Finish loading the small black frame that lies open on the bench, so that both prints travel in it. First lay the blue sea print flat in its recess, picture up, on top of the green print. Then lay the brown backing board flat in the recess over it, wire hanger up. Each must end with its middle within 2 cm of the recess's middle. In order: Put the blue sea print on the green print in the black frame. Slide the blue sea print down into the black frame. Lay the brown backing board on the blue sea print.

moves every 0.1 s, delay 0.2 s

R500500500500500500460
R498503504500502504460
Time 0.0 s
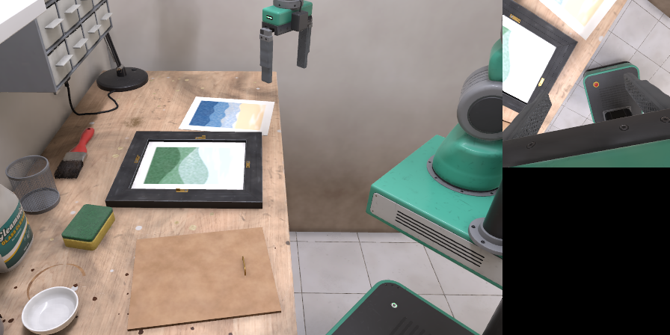C536 R519602483500600500571500570110e602522442

R494507509500505510460
R489512515500509517500
R485515519500512523460
R483519524499515526460
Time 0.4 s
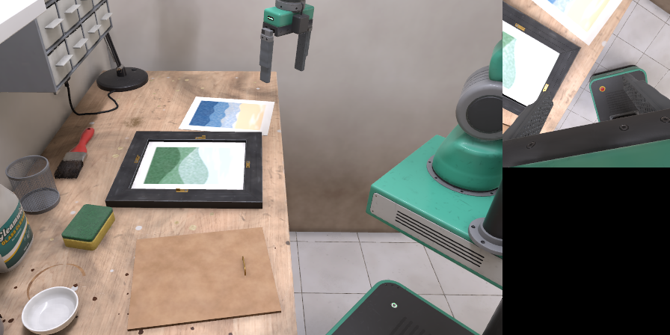C536 R516605487487599501575509565096e605522442

R481523528497517526460
R479529532494519524460
R479534536492521522460
R479537539490521520466
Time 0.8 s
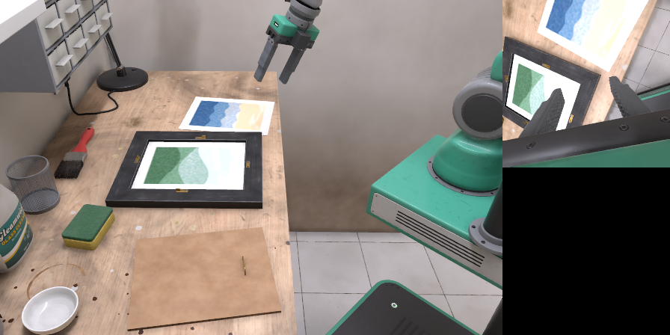C536 R508614498455589503580539545060e608523443

R480539539489520518500
R480540539488520517500
R481538538488520516500
R485533533489517513500
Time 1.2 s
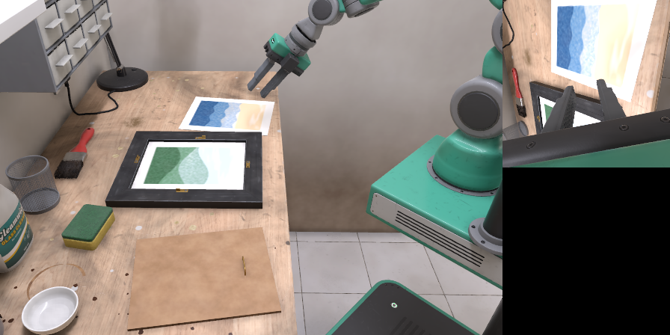C536 R500630513436576506576563514026e599529456

R489525525492513510500
R493514515496508507500
R497506507
hold
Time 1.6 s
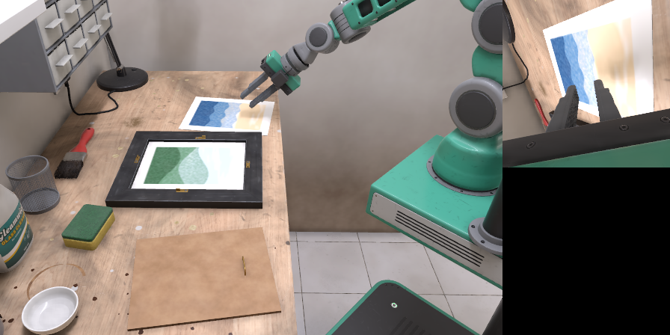C536 R495641524427568510567574491026e593537467

R500500500
R500500499500500500500
R500502500
R500508500
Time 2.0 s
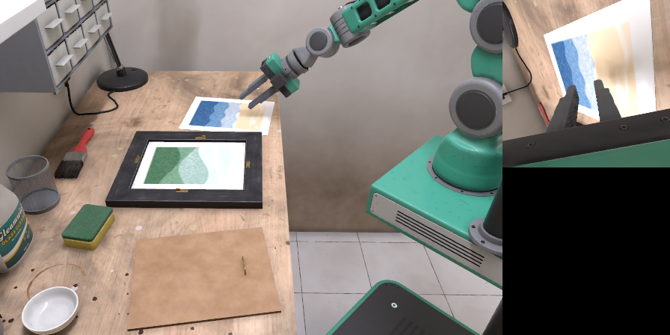C536 R495641524426567510566574491026e593537467

R500515500
R499518500
R501515500
R511510499
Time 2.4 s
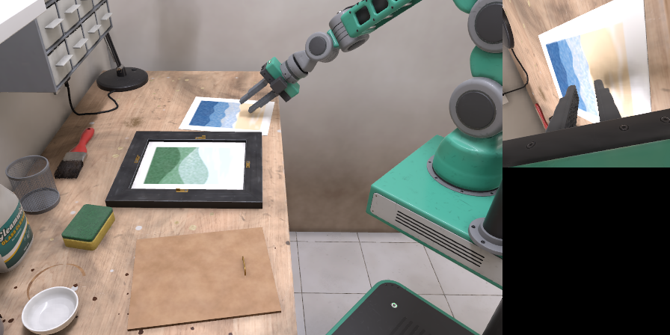C536 R494646524426567510566574491026e591540470

R522503499
R529503499
R530503500
R527503500
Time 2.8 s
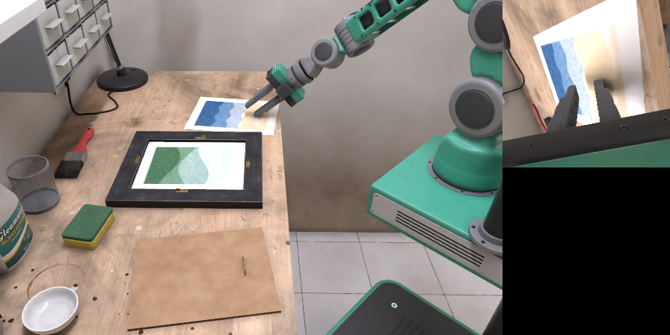C536 R501648524426566511566575491025e594539470

R523500500500500500500
R516490501500500505500
R513482503501500510500
R522485507502500514500
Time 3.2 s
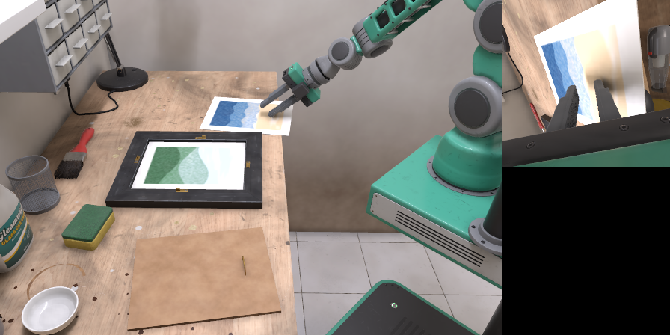C536 R511647524424564511564577491026e600537469

R534495510502500516500
R541500512502500517500
R540502512502499517500
R532508509502499516500
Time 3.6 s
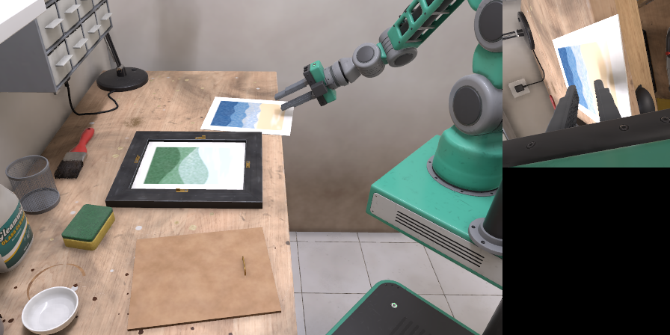C536 R523643528412547513546588494026e608542475

R523514508502500514500
R511519504501500510500
R502519501501500507500
R499513500
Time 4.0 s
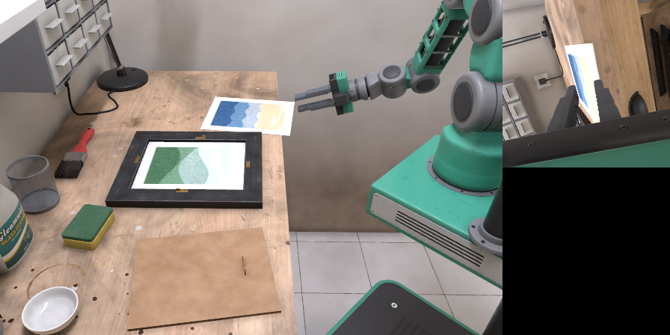C536 R533648531405529513529596496026e616556487

hold
hold
hold
R498500500
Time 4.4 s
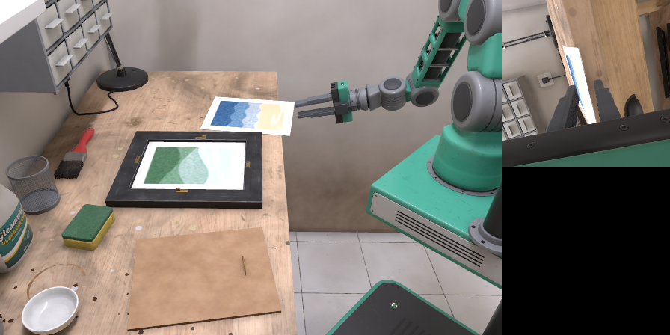C536 R533651531404526513526597497026e616561490

R490500501
R482499503
R479500503
R481500502500500500474
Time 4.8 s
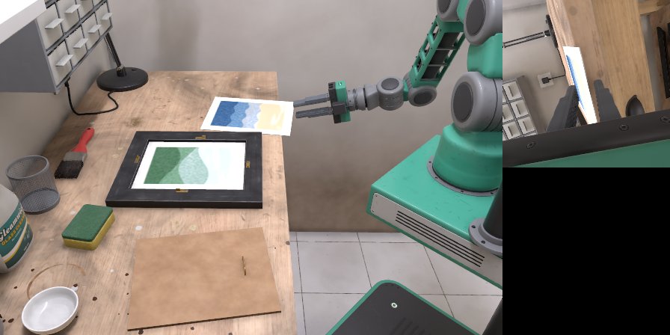C536 R529651532404526513526597497026e614561491

R488500501
hold
hold
hold
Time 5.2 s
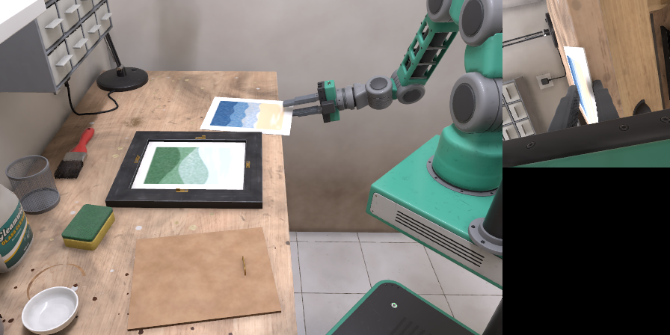C536 R523651532404526513526597497014e610561491

hold
hold
R500503500
hold
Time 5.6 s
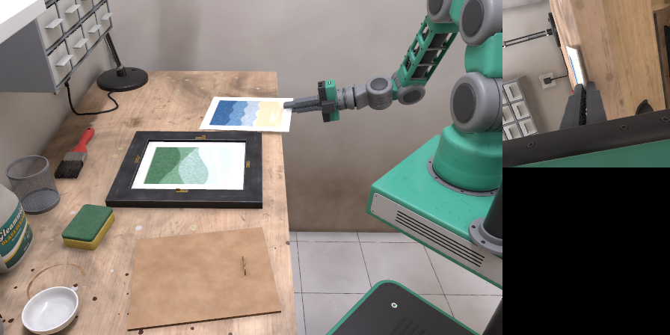C536 R523650532404524513524597497004e611562491

hold
R499495500
R497486500
R496480500
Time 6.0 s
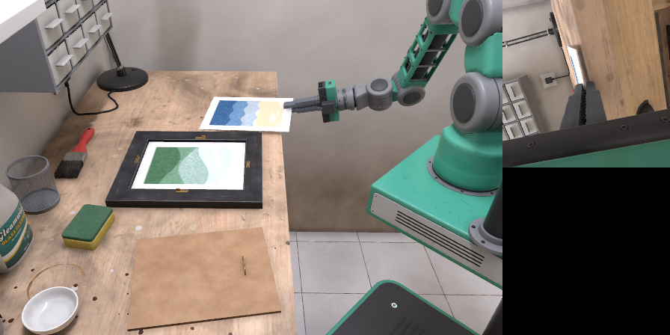C536 R523649532404523513523597497004e611562491

R495478501
R495480501
R496485500
R497492500
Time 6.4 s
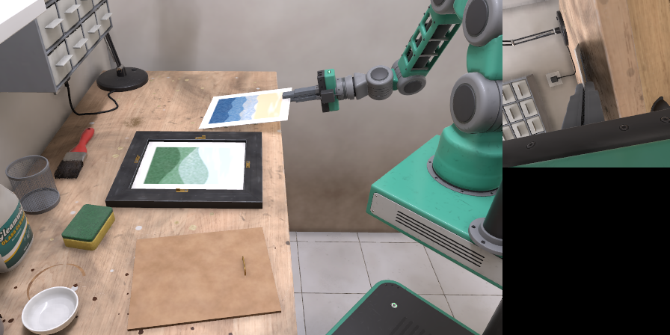C536 R522640533404524513524597497001e610554487

hold
hold
hold
R497486494
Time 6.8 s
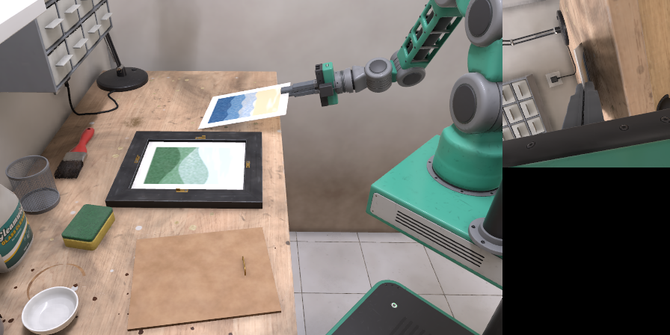C536 R521638533404526513526597497000e609552485

R493474486501499500500
R487471473501497500500
R482478463501496500500
R477485455501496500500
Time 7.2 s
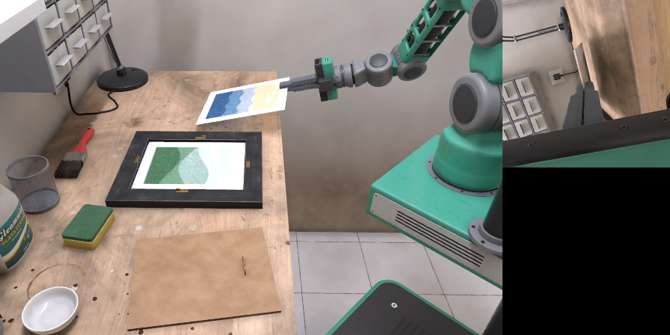C536 R518630527404526512526597498000e609545478

R475491450501497500500
R473494447501497500500
R473495447501496500500
R474495448501496500500
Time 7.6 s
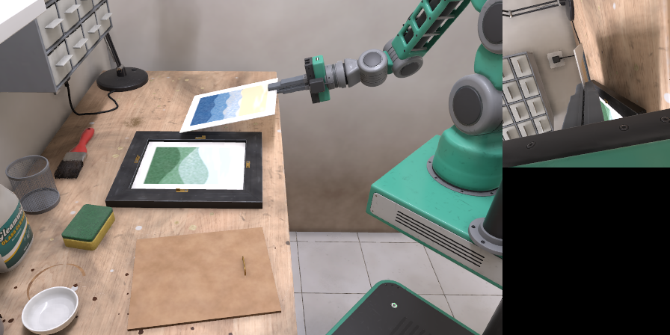C536 R508626507404526508527596501000e604538467

R475496449501496501500
R476498452501497501500
R478501455501498500500
R481504461501498500500
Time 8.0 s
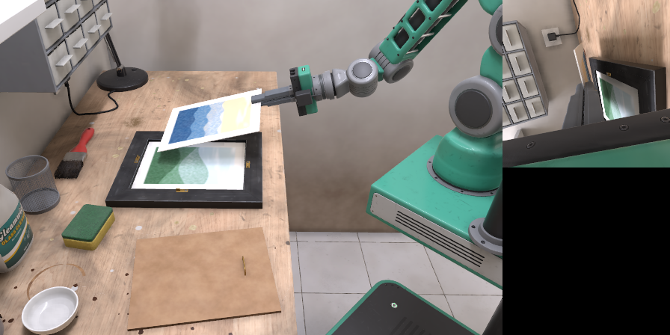C536 R497624486404526504526596504000e601534458

R483507465
R486509472e490503492
R489508477e491503494
R494505486e494502497
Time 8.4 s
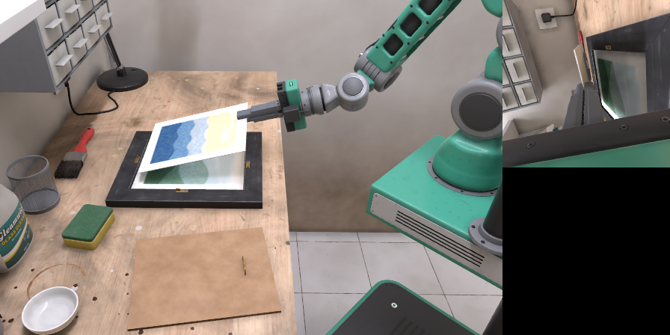C536 R490627471403526503526596505000e596534453

R497502495e497501499
Re499501500
hold
hold
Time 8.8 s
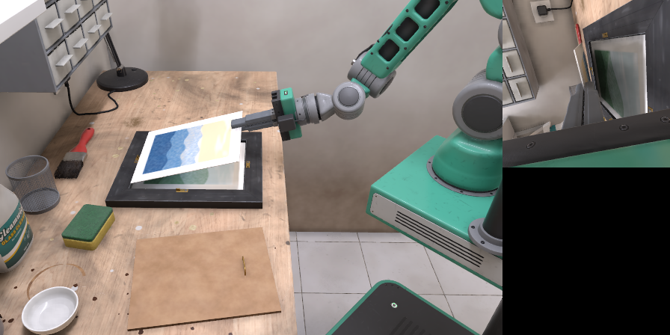C536 R488628467403526503526596505000e595534452

hold
R501505500
R501510500500499501500
R500510500
R499507499
R498503498
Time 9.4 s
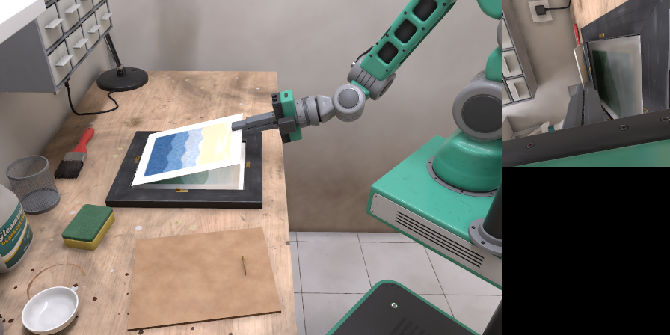C536 R488631468403526502526597505000e593537454

R498503497499500500500
R499504499496500500500
R500506501495500500532
R500505502496500500500
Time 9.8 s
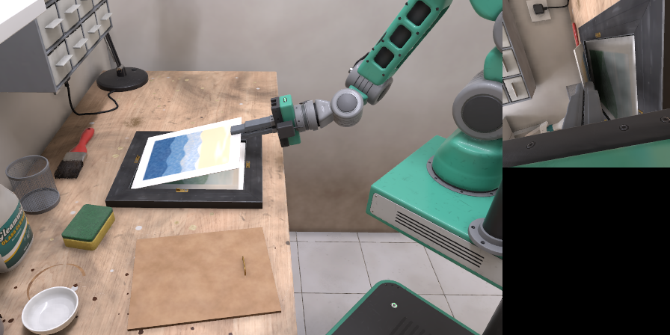C536 R488633467403525502525597504000e591538455

hold
R500500500
hold
hold
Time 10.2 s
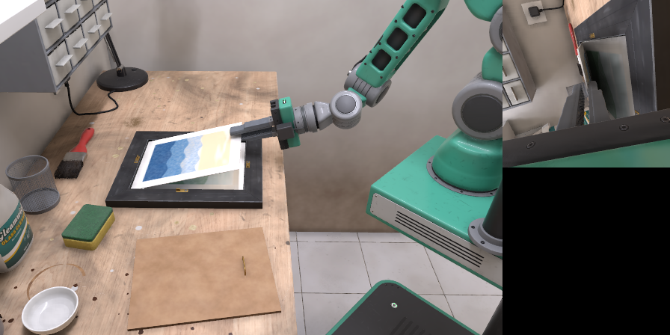C536 R487634467403526501526597500018e590539456

R500501500500500499500
R499505500500500493500
R498509500500499486500
R498510501500500483500
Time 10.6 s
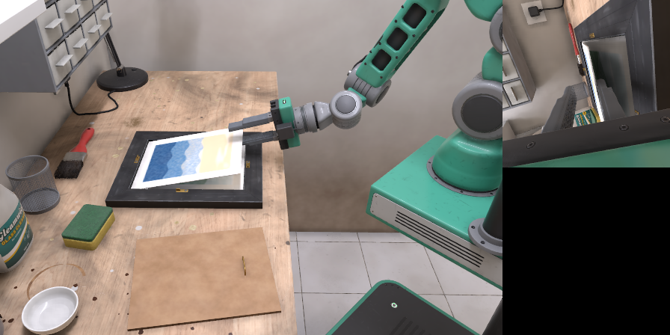C536 R487635467404527501527596500032e591537455

R500511501500500481500
R503510501500500480500
R504509501500501479500
R506507500500501479500
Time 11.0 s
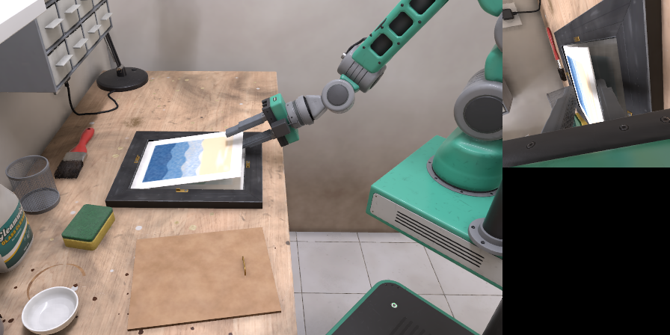C536 R487639467413550500550587500032e595530448

R507504500500500479500
R507502501500500481500
R507502500500500484500
R506502499500500487500
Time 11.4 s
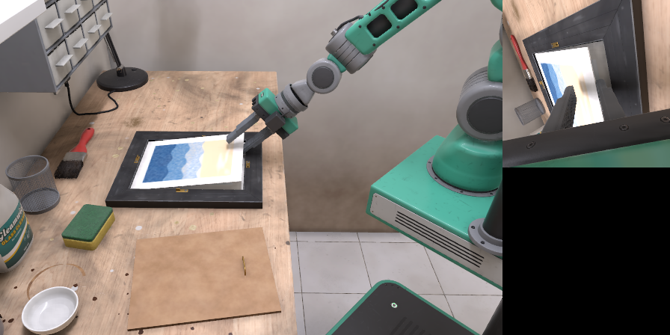C536 R490642468431572500572569499032e597526444

R506502500500500489500
R506498500
R508496500
hold
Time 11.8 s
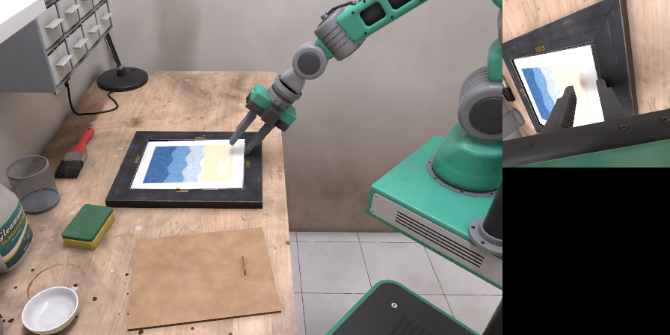C536 R492642468444583500583556499032e596525444

hold
R500500500
hold
hold
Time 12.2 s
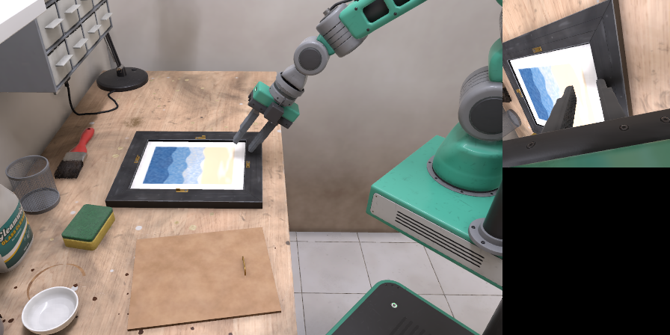C536 R494642468445583500583555499032e598525443

hold
R500487494500499497496
R501474486500499494500
R501471474501498492500
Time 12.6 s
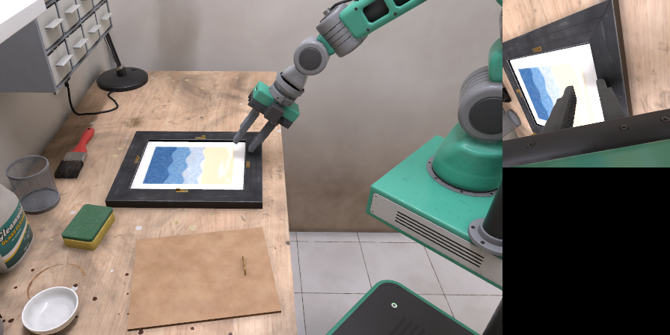C536 R494641467445584500584555499032e599524442

R501479462501497490500
R501491451501497489500
R502501444500497488500
R502506441500497488500
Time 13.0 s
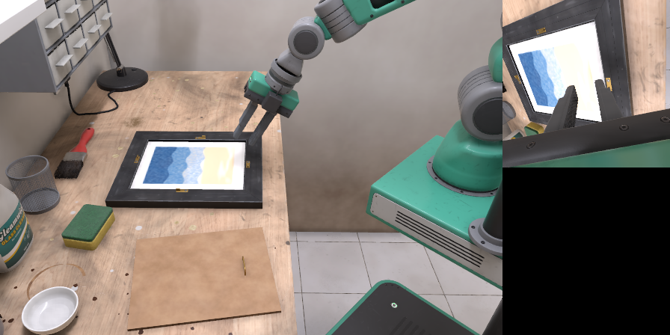C536 R494631455455589500589545503028e603522438

R501507441501497488500
R502508441501497488500
R502508441500497489500
R502507443500497489500
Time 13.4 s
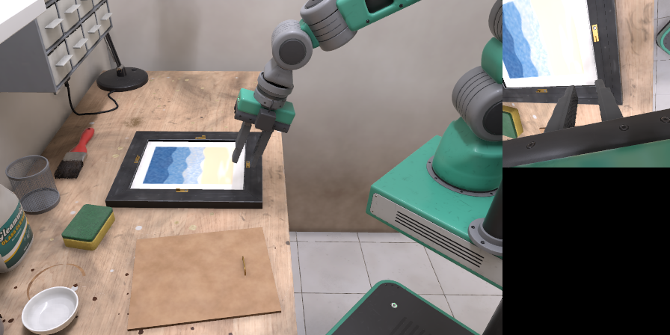C536 R495633431471596500596528507028e595523434

R502507442500496489500
R502508444500497489500
R502509448500497490500
R501510454500498492500
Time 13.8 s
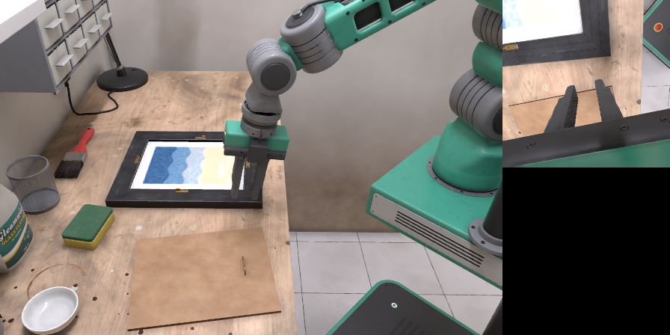C536 R496636407487599500599513511028e584528426

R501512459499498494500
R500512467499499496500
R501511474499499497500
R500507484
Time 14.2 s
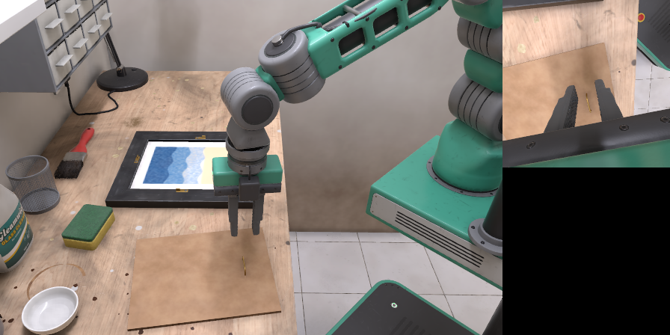C536 R497641388498600500599502514028e575533418

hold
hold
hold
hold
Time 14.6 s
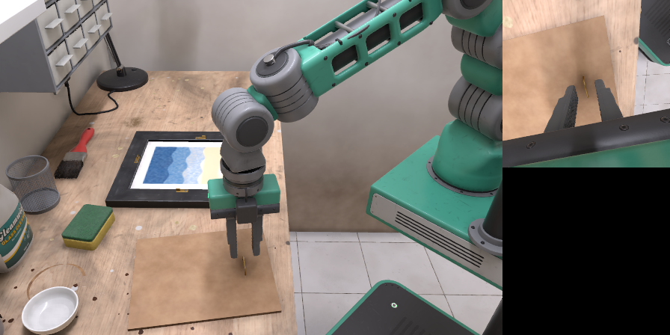C536 R497643382500600500599500515028e574535417

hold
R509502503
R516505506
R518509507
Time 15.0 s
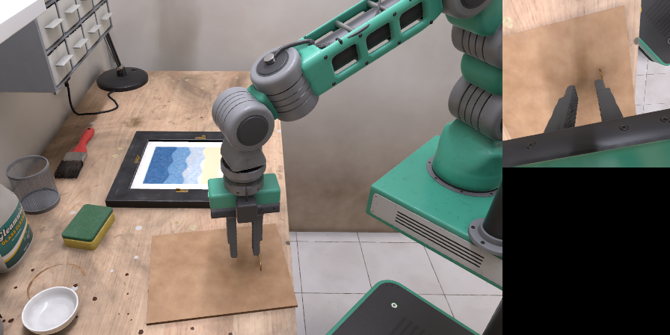C536 R497643383500600500599500515028e574535417

R514513506500500500488
R507516503
R502515501500500500472
R500510500
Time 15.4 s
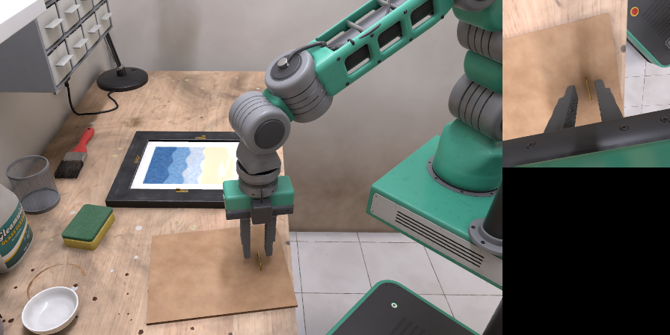C536 R504648385500600500599500515028e577533418

R500504500
hold
hold
hold
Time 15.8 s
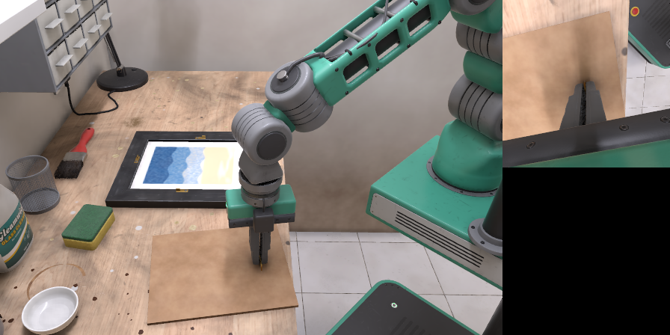C536 R504651385500600500599500515003e576534418

R500487502500501500500
R499473505
R496464512499502501500
R494468521499503501500
R489479535499503501500
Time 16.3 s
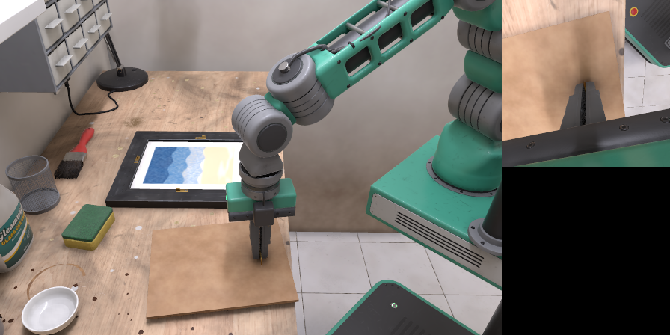C536 R503644386500600499599500514003e579531420

R487492547500503501500
R485500553500503501500
R484501555500503502500
R485501554500503502500
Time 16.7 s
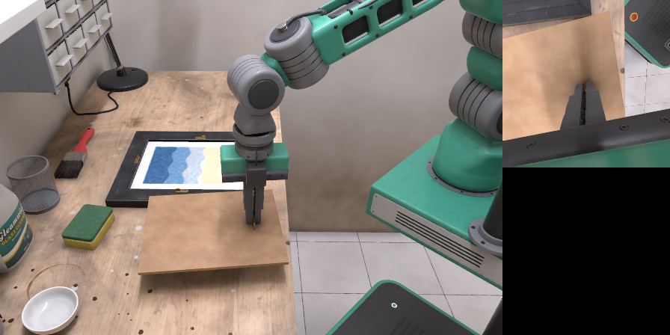C536 R499637402499600498600502509003e581529427

R485501554500503502500
R484501554500503502500
R485501554499503502500
R485501553499503501500
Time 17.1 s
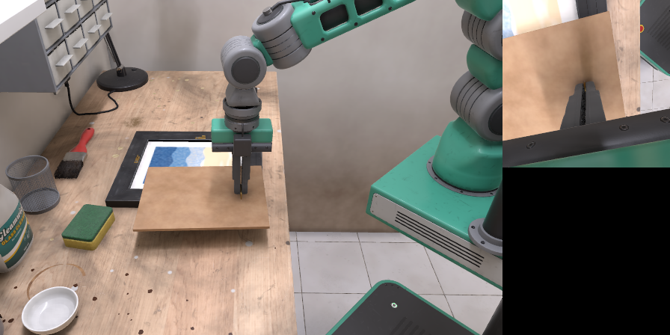C536 R492638425497600497600504505003e578530434

R485502552500503501500
R487504545500503501500
R490506538500502502500
R491507532
